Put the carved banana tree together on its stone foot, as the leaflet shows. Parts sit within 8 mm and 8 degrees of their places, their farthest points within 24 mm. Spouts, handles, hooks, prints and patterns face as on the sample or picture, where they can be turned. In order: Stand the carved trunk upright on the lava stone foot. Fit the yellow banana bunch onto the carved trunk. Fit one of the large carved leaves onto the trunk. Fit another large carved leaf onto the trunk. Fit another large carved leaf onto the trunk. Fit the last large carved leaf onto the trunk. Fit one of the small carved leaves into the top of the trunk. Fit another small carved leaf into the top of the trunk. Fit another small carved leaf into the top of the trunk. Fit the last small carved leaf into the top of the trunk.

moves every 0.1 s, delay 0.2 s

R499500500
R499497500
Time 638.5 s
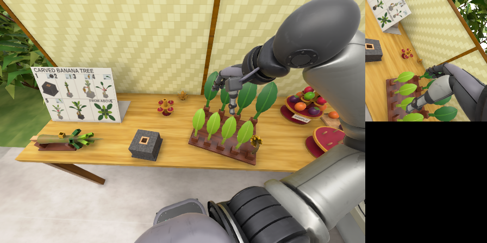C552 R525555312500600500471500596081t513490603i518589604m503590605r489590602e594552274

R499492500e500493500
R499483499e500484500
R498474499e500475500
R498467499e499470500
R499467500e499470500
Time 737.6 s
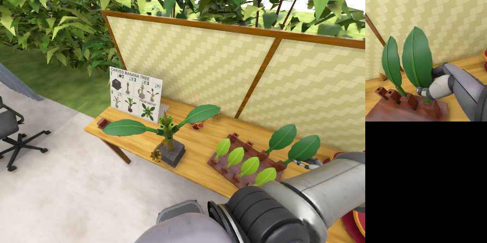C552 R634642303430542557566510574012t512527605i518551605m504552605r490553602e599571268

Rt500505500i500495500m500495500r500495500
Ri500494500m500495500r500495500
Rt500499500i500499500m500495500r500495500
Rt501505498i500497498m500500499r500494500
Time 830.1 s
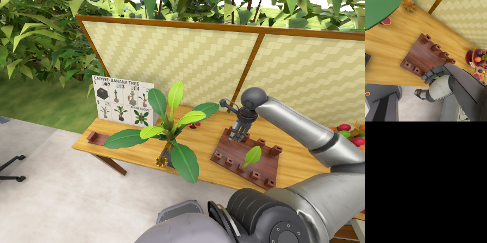C552 R551613313467582453566555551025t513520605i517558606m504558605r489558602e600573266

R519534505497477485500
R517533509496478485500
R516532513495478485500
R516531514494479485500
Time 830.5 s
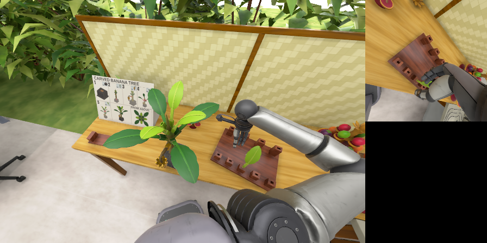C552 R559625313496584445558547567025t513520605i517558606m504558605r489558602e600574266

R517530512494481485500
R518529508495484486500
R518524500496488490500
R516518494498493494500
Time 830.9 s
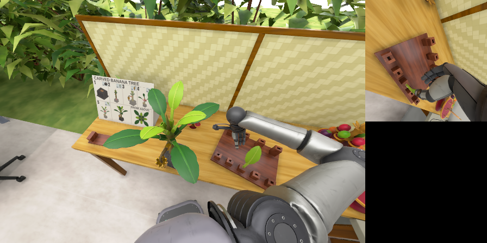C552 R565634317519579442550543575025t513520605i517558606m504558605r489558602e598573271

R511510492499496497500
R506505494
hold
hold
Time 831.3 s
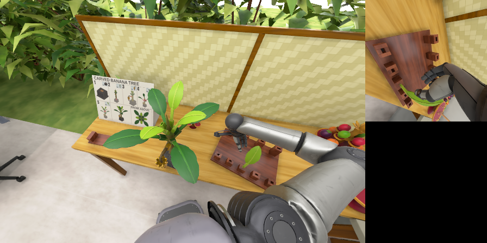C552 R570640316529576442547542578025t513520605i517558606m504558605r489558602e598573272

hold
hold
R499499500
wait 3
R505502493
R511506485500499499500
R518510477
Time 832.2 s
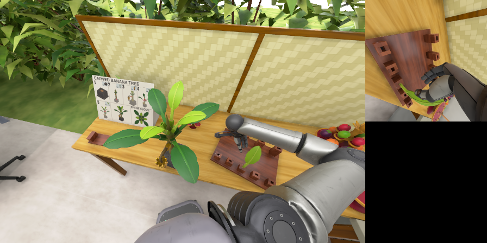C552 R571640315530576442547542578025t513520605i517558606m504558605r489558602e598574271

R521512474t500505500i500495500m500496500r500496500
R520511476501499500500t500506500i500494500r500495500
R517510480t500506500i500494500m500496501r500495500e507502472
R511506486t500505500i500494500m500496501r500495500
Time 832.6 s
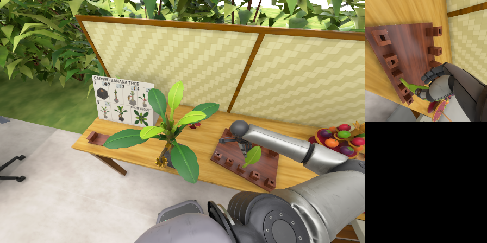C552 R576643309531575442546541578020t513523605i517555606m504556605r489556602e601575264

Rt500505500i500494500m500495500r500495500
Rt500505500i500493500m500494500r500495500
Rt500505500i500493500m500494500r500495500
R499500500t500501500i500497500m500494500r500495500
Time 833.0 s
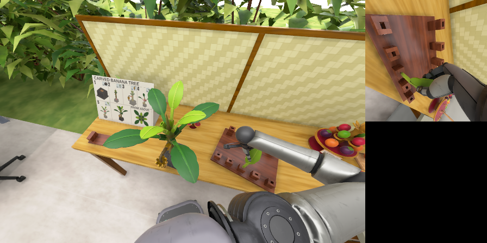C552 R580645305531576443546541579006t513530605i518547606m504549606r489549602e602576257

Rt500503499i500497499r500494500
Rt500506498i500496498m500500499r500493500
R499499500
R499494500i500496499r500498499
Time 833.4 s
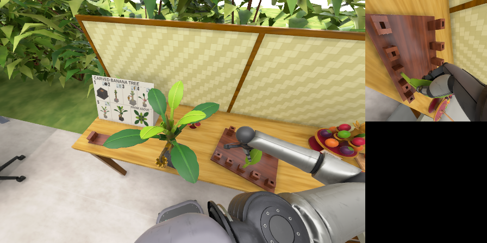C552 R580645305531576443546541579004t513529605i518545606m504545606r489544603e602576257

R499488500r501497499
R499481500
R499476500
R499474500
